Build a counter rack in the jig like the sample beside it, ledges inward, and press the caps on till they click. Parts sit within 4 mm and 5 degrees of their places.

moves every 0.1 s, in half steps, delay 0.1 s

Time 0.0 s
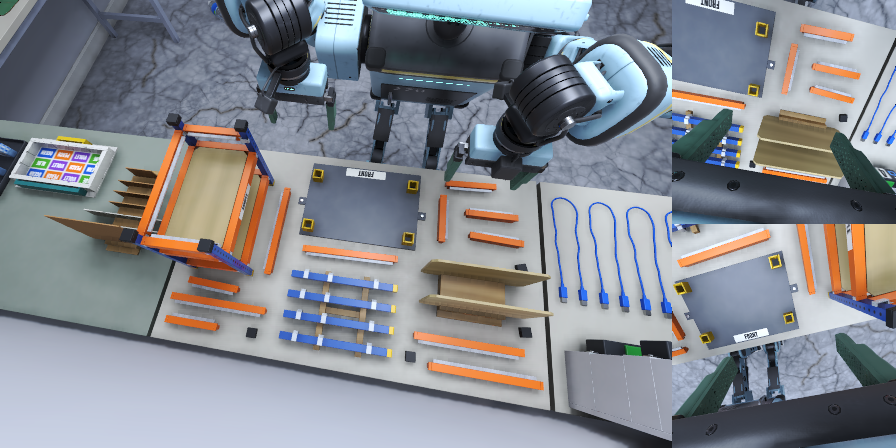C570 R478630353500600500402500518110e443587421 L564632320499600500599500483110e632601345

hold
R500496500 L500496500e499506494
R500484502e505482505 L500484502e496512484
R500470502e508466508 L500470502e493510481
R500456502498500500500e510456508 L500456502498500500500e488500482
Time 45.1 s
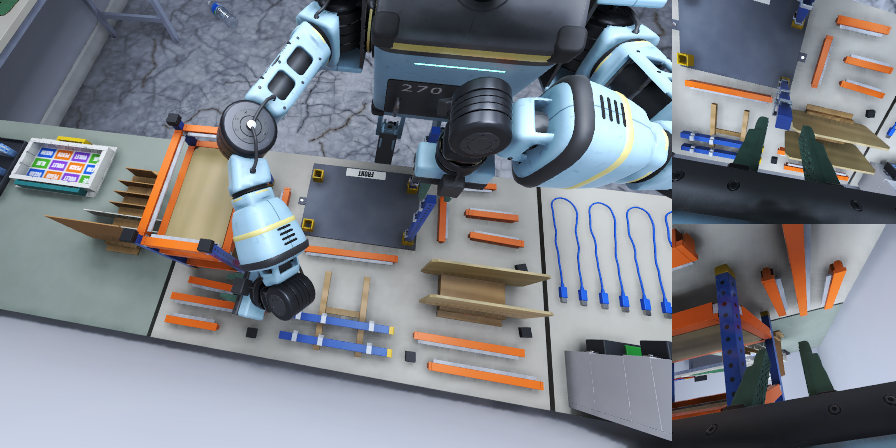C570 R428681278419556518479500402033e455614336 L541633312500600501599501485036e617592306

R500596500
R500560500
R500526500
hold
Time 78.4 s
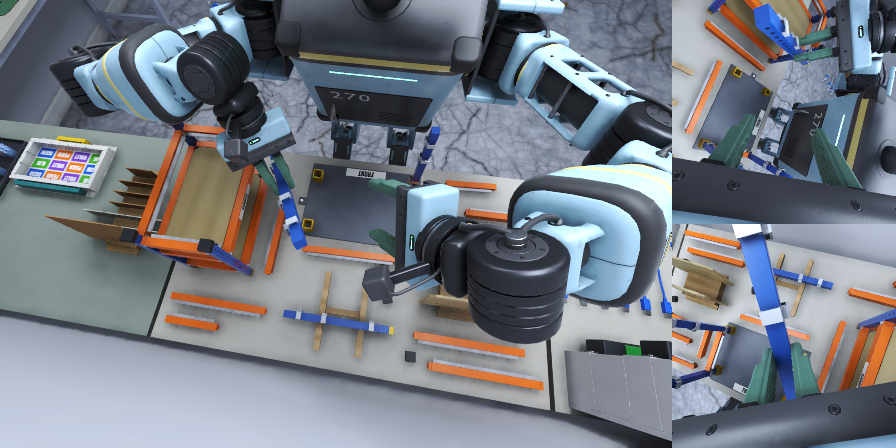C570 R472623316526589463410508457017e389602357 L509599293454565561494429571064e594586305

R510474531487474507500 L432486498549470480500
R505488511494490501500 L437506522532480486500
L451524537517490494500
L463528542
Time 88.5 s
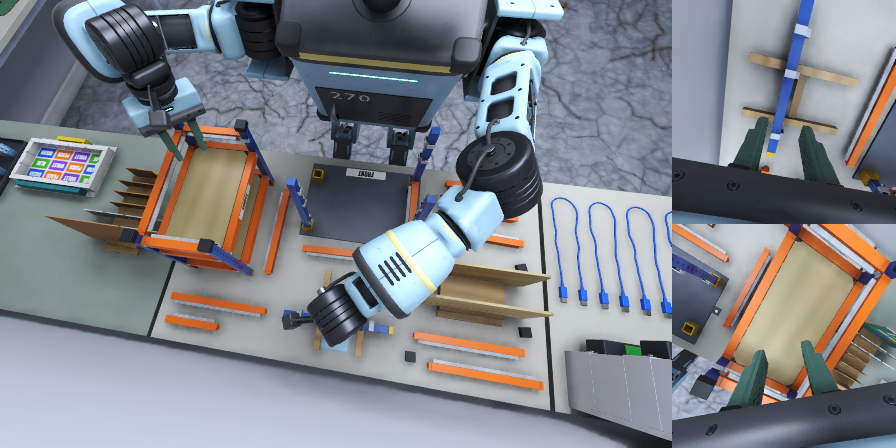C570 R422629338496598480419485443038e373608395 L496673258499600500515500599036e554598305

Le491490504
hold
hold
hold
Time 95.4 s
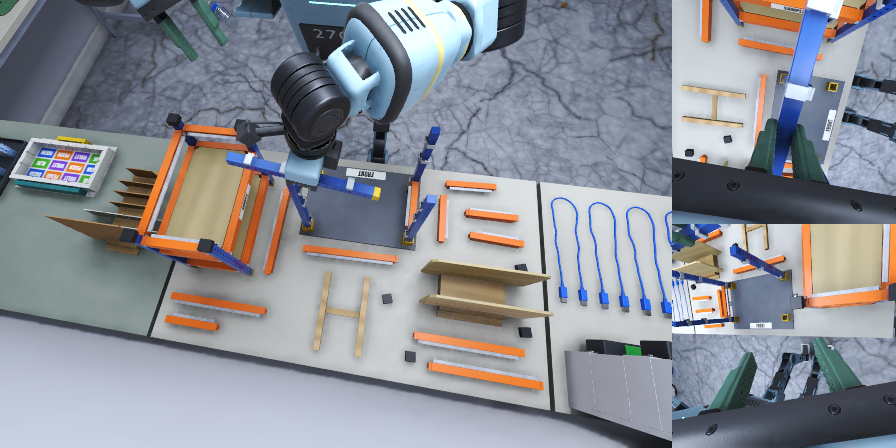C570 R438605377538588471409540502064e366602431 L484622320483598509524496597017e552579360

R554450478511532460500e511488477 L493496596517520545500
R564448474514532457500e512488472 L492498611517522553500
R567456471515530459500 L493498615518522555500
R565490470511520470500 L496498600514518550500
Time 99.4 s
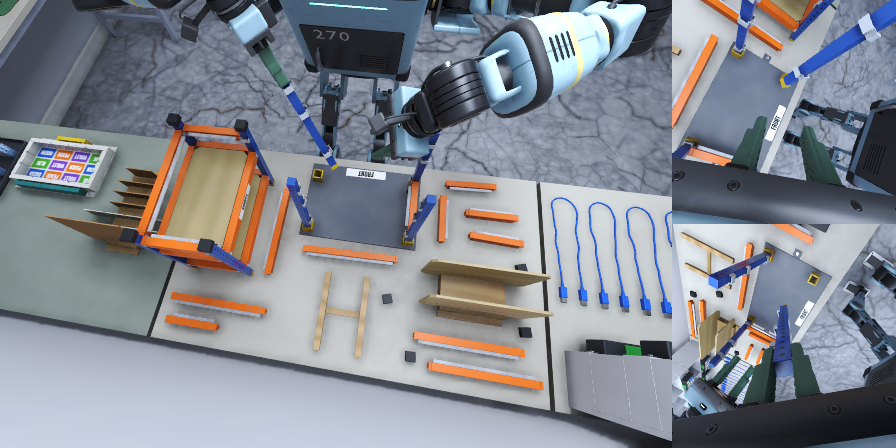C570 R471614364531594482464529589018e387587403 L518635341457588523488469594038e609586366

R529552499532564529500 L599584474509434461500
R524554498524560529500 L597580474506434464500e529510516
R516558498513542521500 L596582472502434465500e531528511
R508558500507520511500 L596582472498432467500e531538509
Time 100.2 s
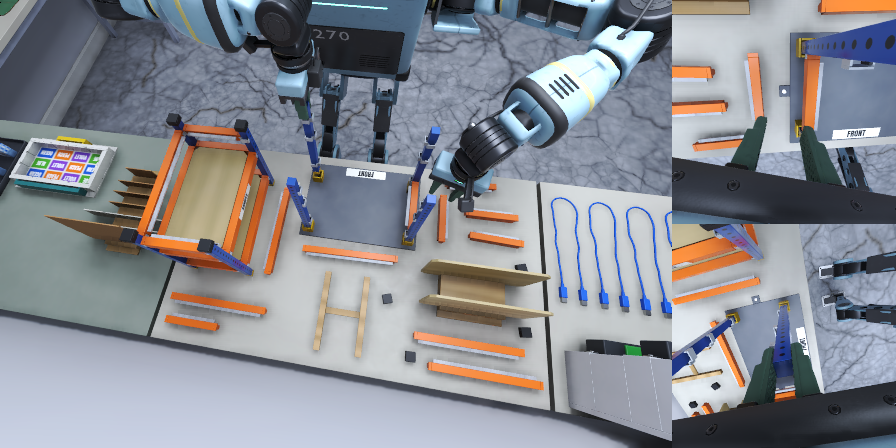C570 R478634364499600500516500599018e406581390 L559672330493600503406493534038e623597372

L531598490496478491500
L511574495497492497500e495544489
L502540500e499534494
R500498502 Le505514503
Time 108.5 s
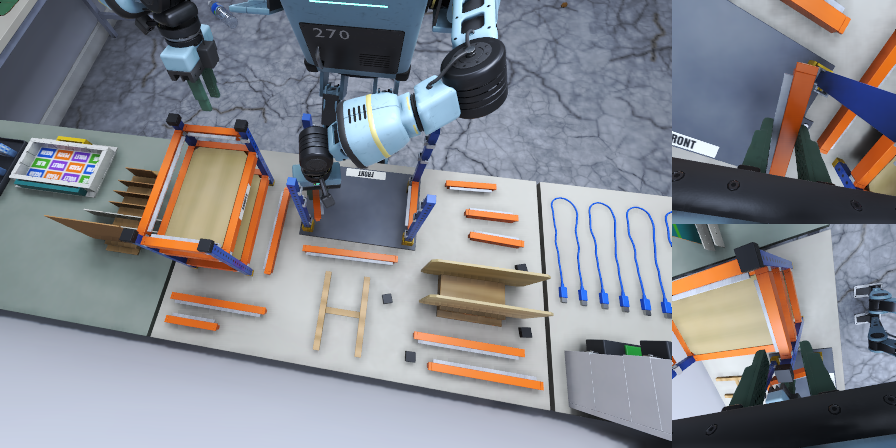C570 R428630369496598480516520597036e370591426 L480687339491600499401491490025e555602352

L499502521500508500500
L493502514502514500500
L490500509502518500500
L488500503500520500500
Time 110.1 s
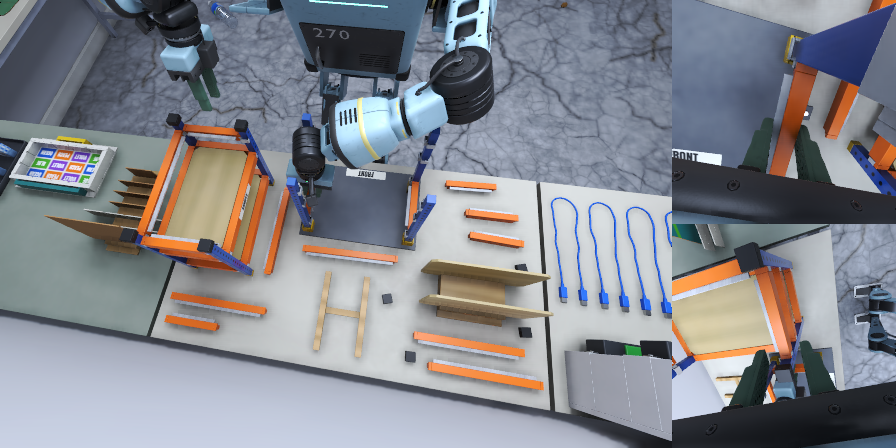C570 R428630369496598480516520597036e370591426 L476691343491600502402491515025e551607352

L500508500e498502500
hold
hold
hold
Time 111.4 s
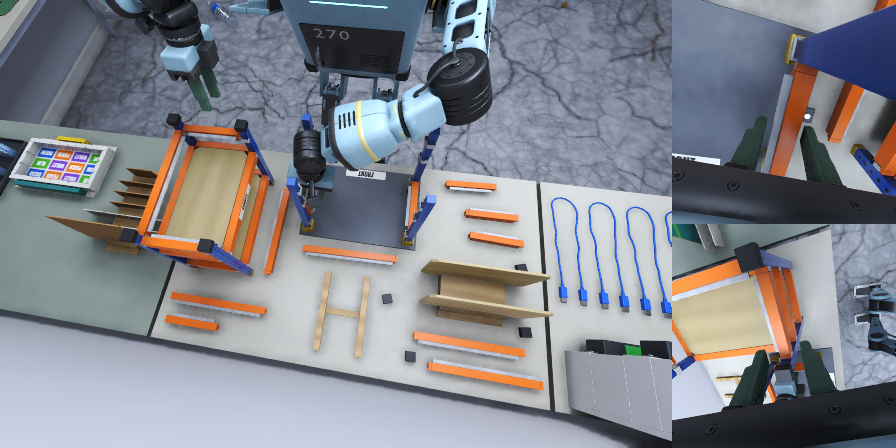C570 R428630369496598480516520597036e370591426 L476693343491600502402491515039e550607352

L517408496
L521388495
L514376497
L504372501
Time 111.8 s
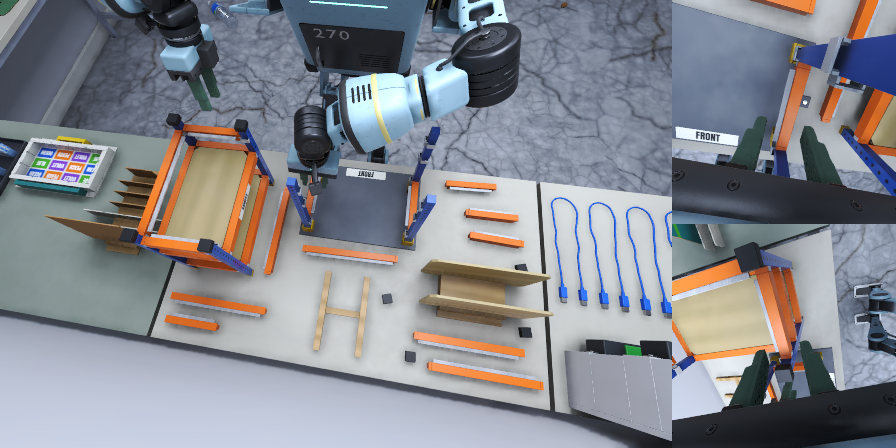C570 R428630369496598480516520597036e370591426 L480672342491600501402491515039e557597353

L500374502e509436520
L500376500
L500396500
L500422500
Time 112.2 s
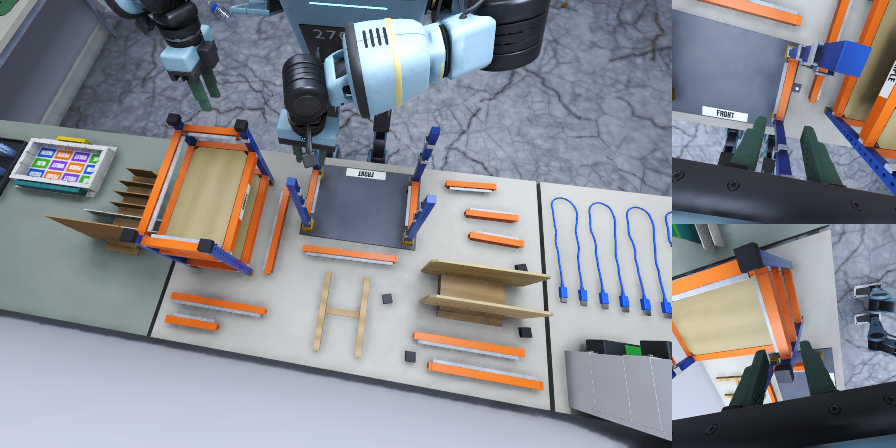C570 R428630369496598480516520597036e370592426 L480644342491600501402491515039e560583357

L502460500
hold
hold
hold
hold
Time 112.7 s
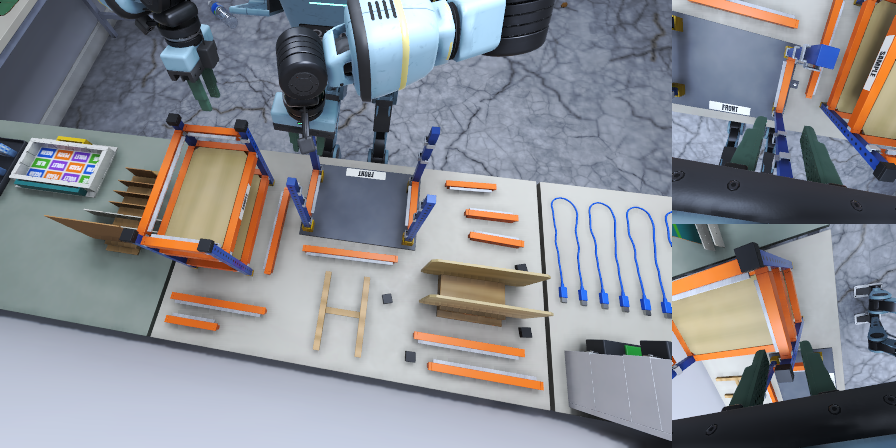C570 R428630369496598480516520597036e370592426 L480637342491600502402491515039e560579358

hold
L498502500
hold
L500502500
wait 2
B501501500
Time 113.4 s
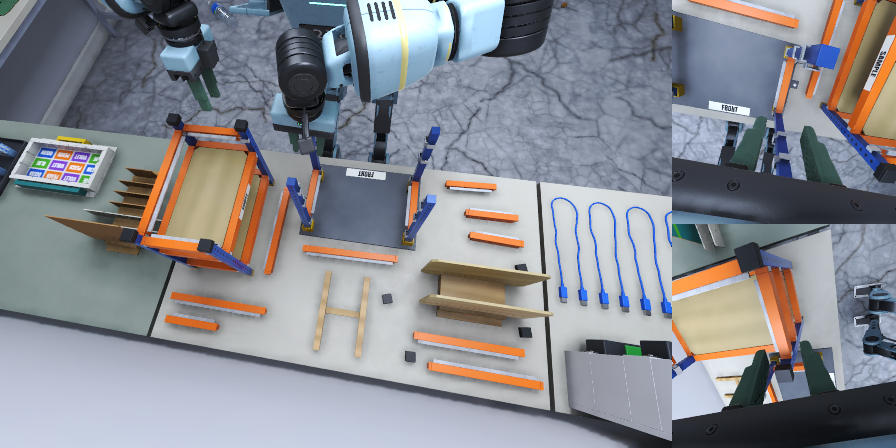C570 R428630369496598480516520597036e370592426 L480637343491600502402491515039e560579358

B504503500
B510508500
B517515500
B523521500
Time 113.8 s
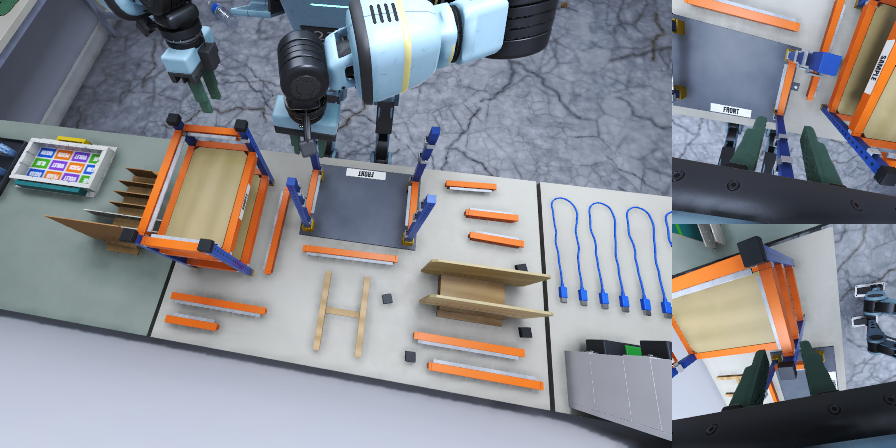C570 R429629366496598480516520597036e372592424 L482637340491600501402491515039e561579356

B529526500
B534530500
B537533499
B539534499
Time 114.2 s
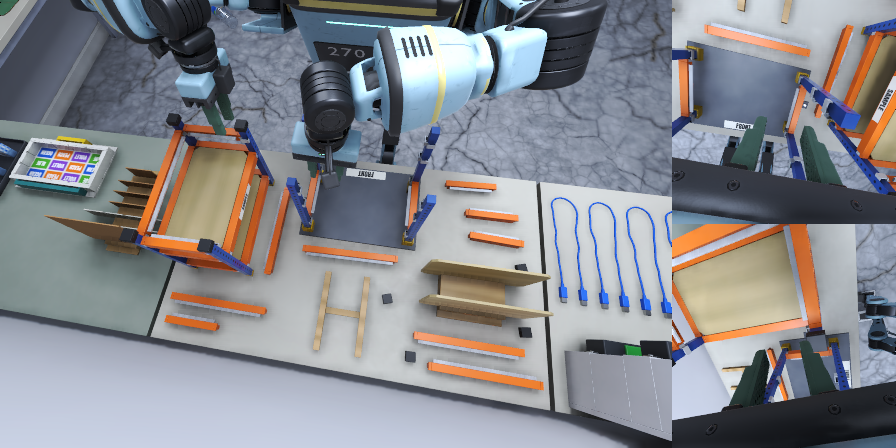C570 R439630351496598480516520597036e380592410 L491637325491600502402491515039e570579343

B540535500
B539535500
B538534500
B535530500
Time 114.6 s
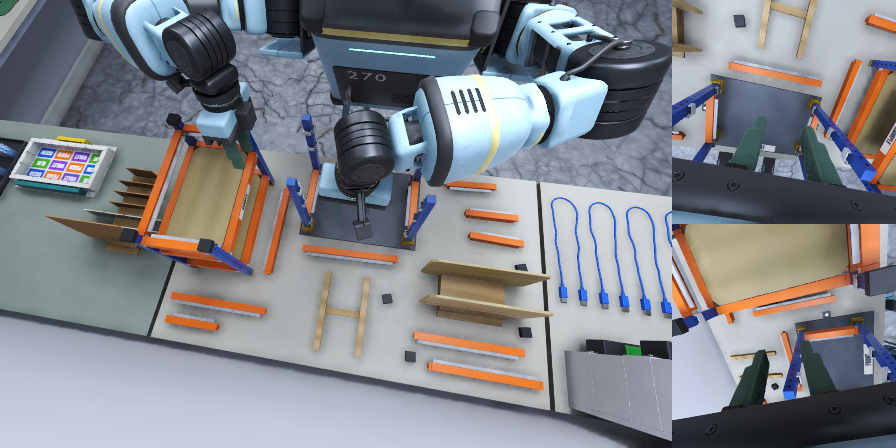C570 R451630331496598480516520597036e392592391 L503637305491600502402491515039e581579323

B531526500
B525522500
B519517500
B513512500
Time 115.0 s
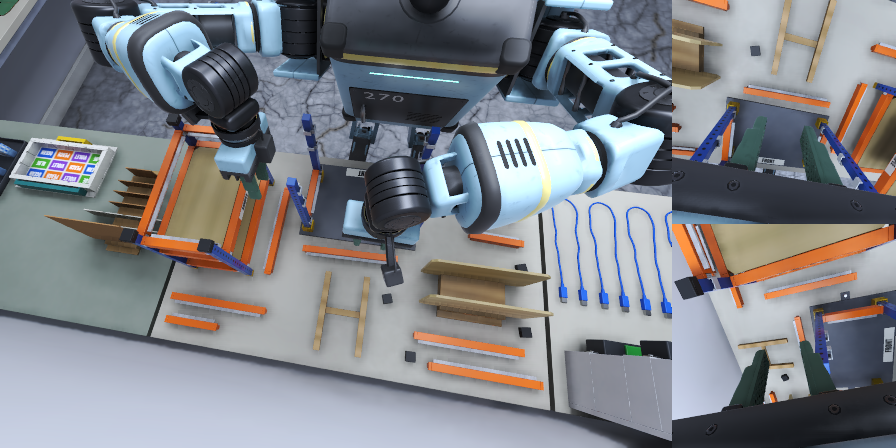C570 R459630316496598481516520597036e401592375 L512637290491600502402491515039e591579307

hold
hold
hold
hold
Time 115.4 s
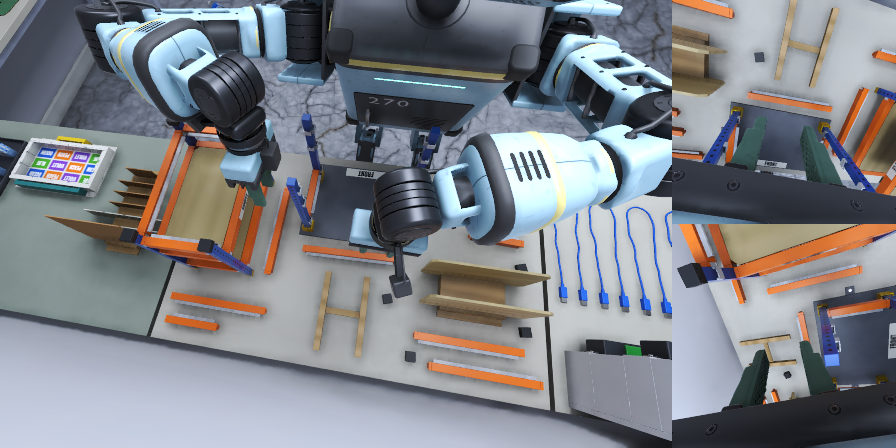C570 R461630314496598480516520597036e404592371 L513637288491600502402491515039e593579304

hold
hold
hold
hold
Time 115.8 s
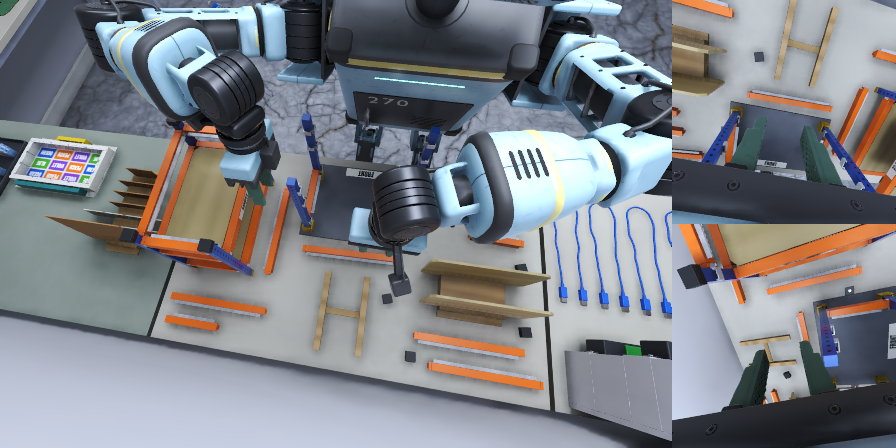C570 R461630314496598480516520597036e403592372 L513637288491600502402491515039e593579304

R459500508 L519524477498518499497
R419498514 L541550451496538499500
R403500516 L557570432496554499500
R413500515 L565578422495564497500
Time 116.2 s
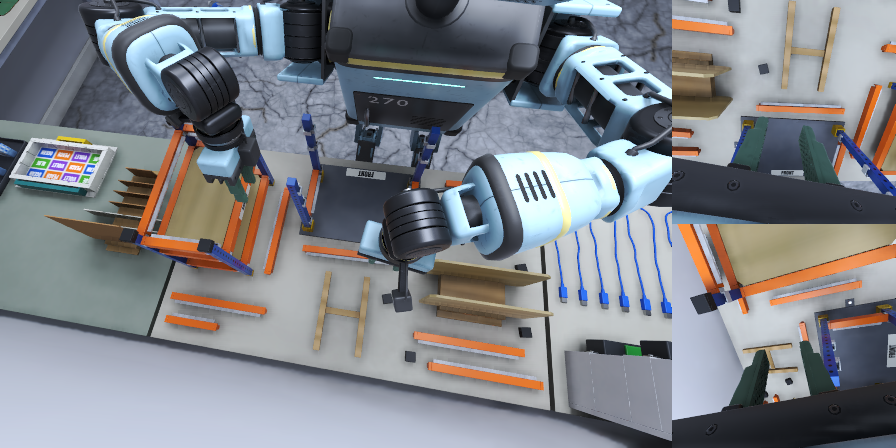C570 R450629316496598480516520597036e400595378 L519644281492600501406492533036e596583302

R449500511 L572584416495568497500
L574586416495568497500
L573584418495566497500
R502500500 L570586417495568497500
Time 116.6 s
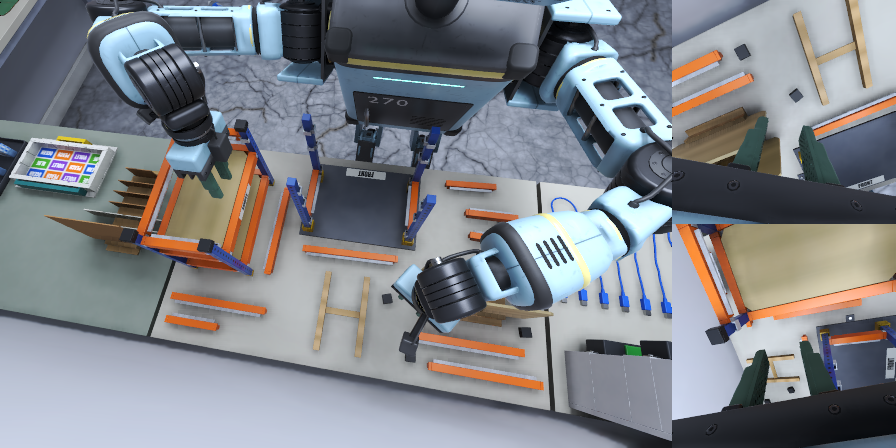C570 R441629318496598480516520597036e397600386 L534662263495600501433496574036e605597297

L570584417495568497500
L571584419497568497500
R500500500 L570584417497568497500
L567582420497566497500
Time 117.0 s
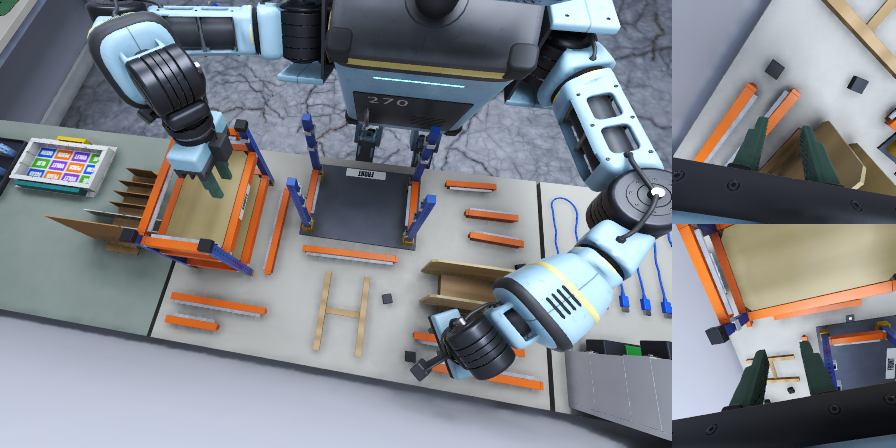C570 R441629318496598480516520597036e397600386 L550681245498600501477499597036e608610295

L557568432498556499500
L543552448498544499500
L522526472498524499500
L504508491
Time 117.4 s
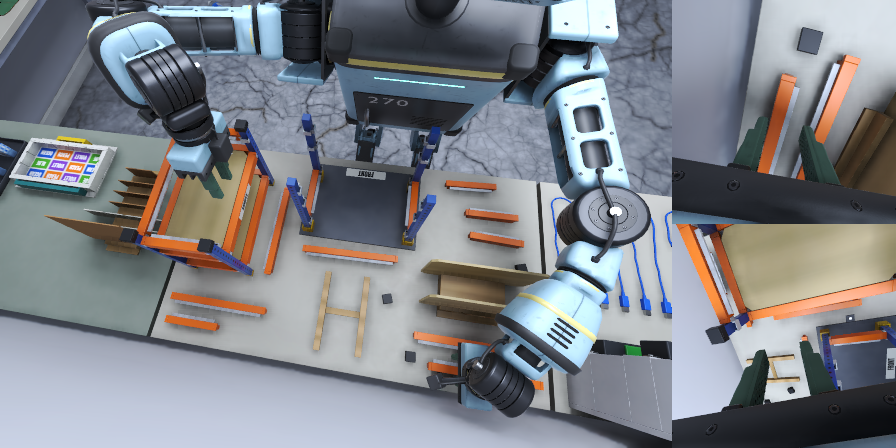C570 R441629318496598480516520597036e397600386 L561695232500600500514500599036e603622295

hold
hold
L500500500
hold
L500498500
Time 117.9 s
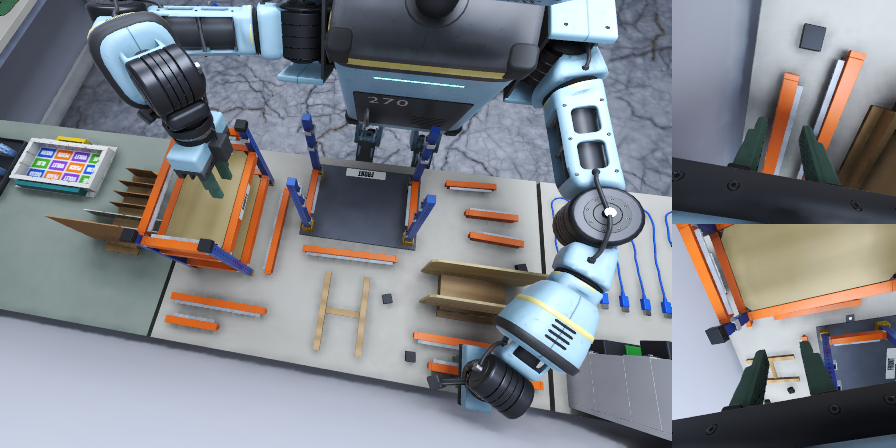C570 R441629318496598480516520597036e397600386 L561695232500600500516500599036e602623295

hold
hold
hold
L532504496
L566510490
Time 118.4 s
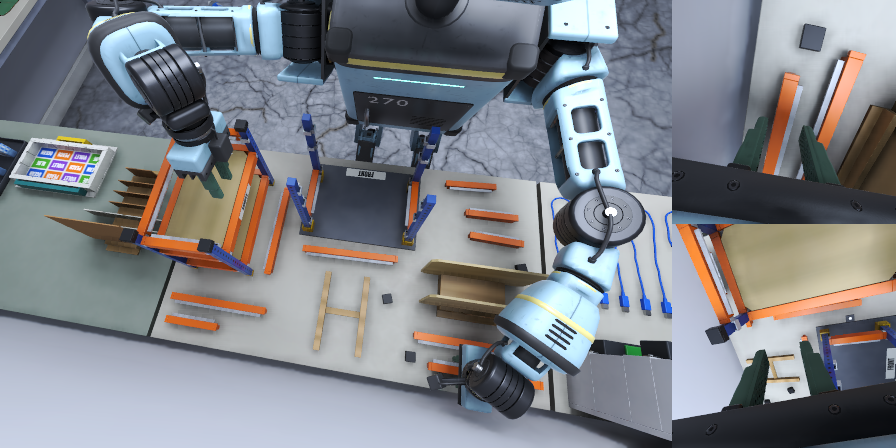C570 R441629318496598481516520597036e397600386 L561695232500600500516500599036e602623295

L583522488
L578534491
L554546493
L524552496
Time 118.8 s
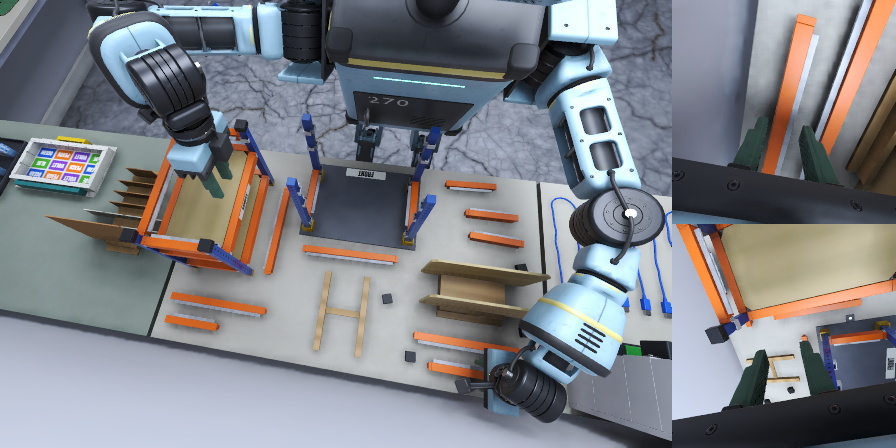C570 R441629318496598480516520597036e397600386 L577699230500600500516500599036e611625296

L506534499
L502512500
hold
hold
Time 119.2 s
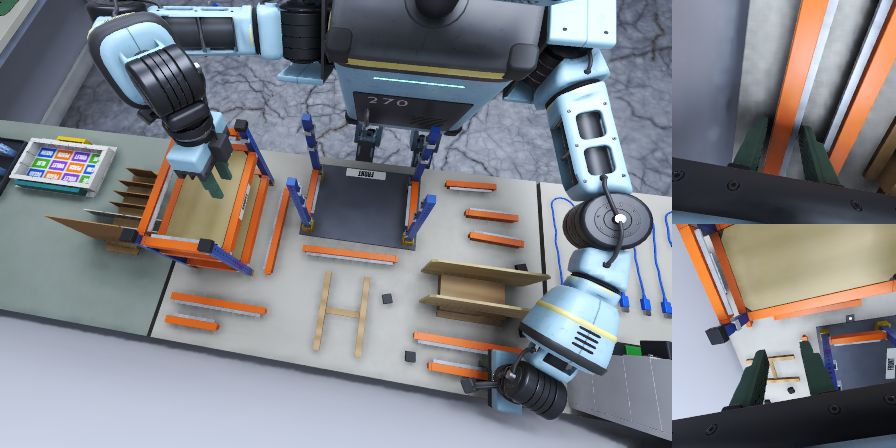C570 R441629318496598481516520597036e397600386 L580706229500600500516500599036e611629296

L500500500500500500464
hold
hold
hold
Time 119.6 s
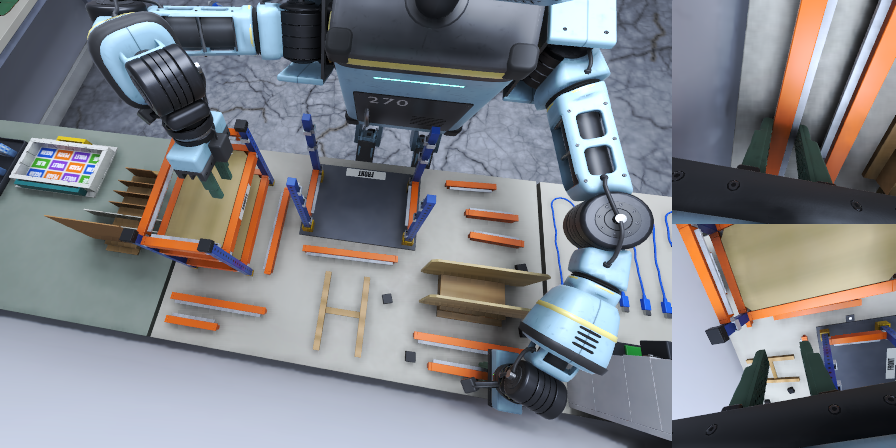C570 R441629318496598480516520597036e397600386 L580706229500600500516500599025e611629296

L498494500
L495466503
L485434506e517452496
L454418522500498500500
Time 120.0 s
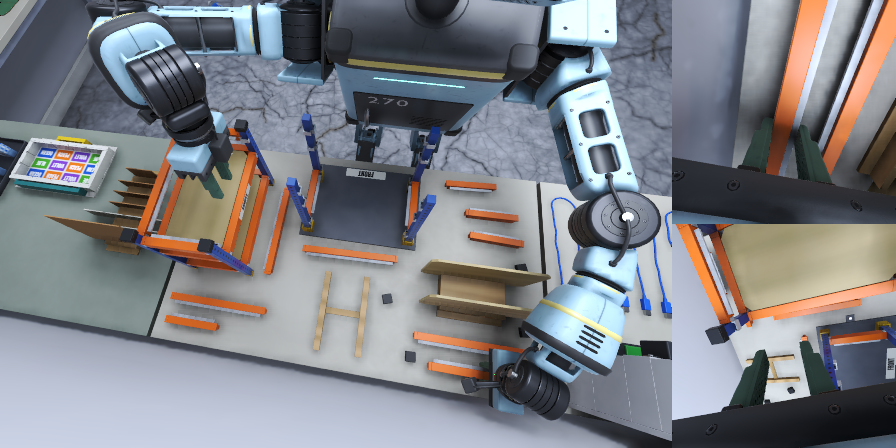C570 R441629318496598481516520597036e397600386 L579702229500600500516500599025e612627296

L423420538
L406420546500496500500
L403422549
L405424550500496500500
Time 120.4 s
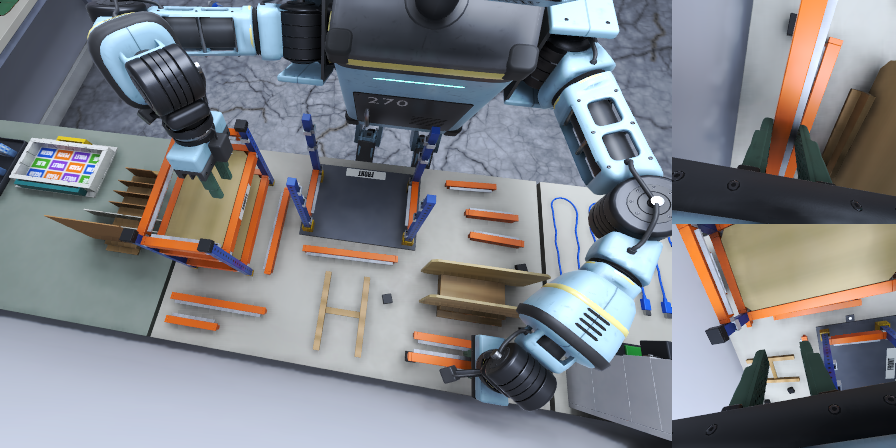C570 R441629318496598481516520597036e397600386 L563684237500600499513501599025e612615295

L406426554500496500500
L410428561502496501500
L414430571502496501500
L419432580500496500500e469448508
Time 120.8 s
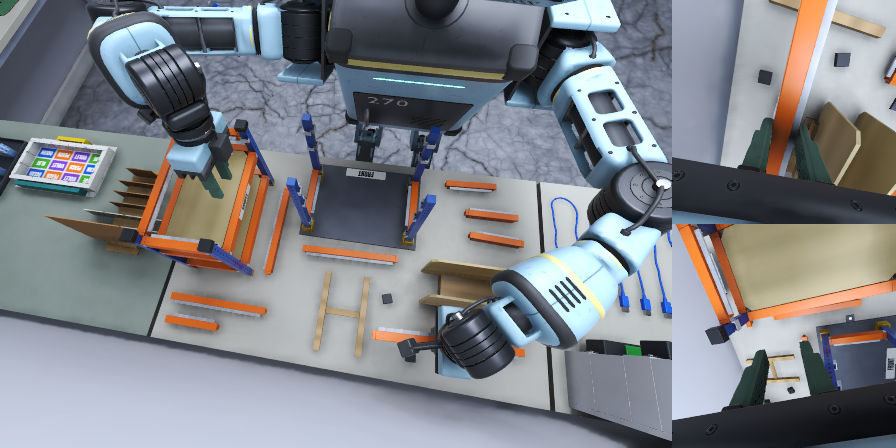C570 R441629318496598481516520597036e397600386 L543668250499600500510500599025e606606295

L425436587500496500500
L430438593500496500500
L438444598502496500500
L441444601500496500500
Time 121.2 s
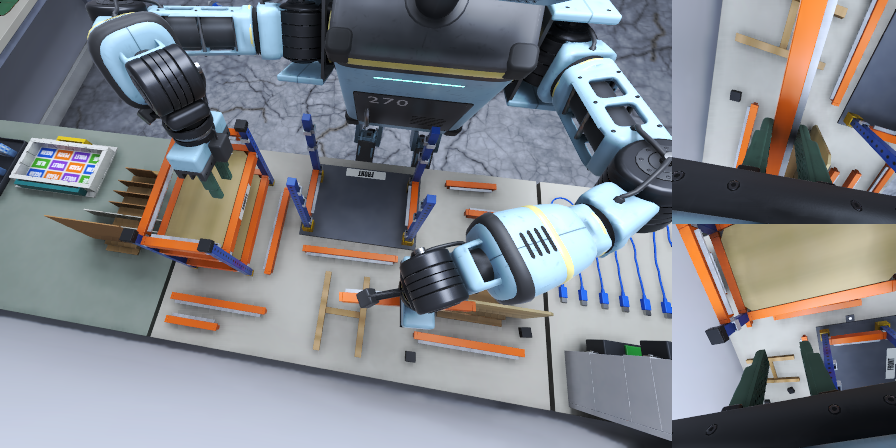C570 R441629318496598481516520597036e397600386 L527655269500600499507501600025e599596297

L441446605500496500500
L443446605500496502500
L442444607502496501500e456454523
L443446605502496500500
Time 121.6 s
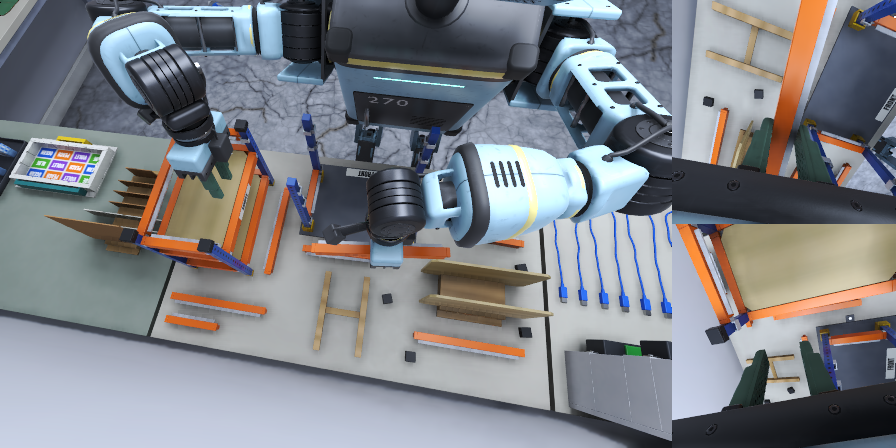C570 R441629318496598481516520597036e397600386 L514643292499600499504501600025e592587300

L443448603500496500500
L453456586500496500500
L466466564
L481482533
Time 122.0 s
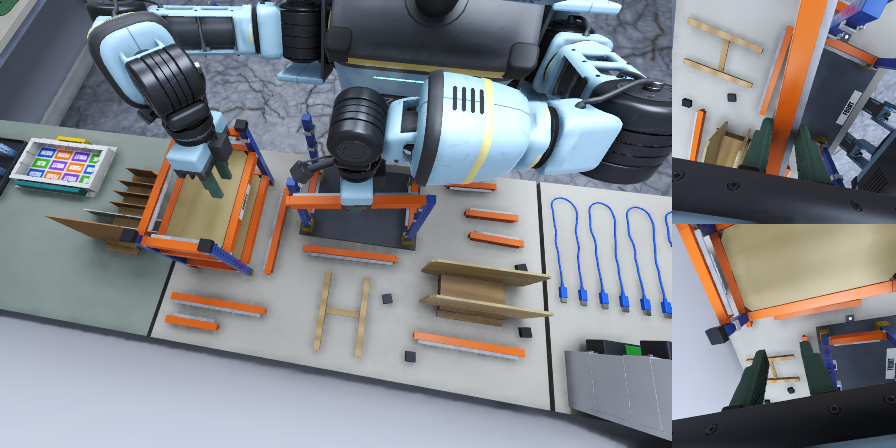C570 R441629318496598481516520597036e397600386 L503632312500600499501501600025e581578307

L494494510
hold
hold
hold
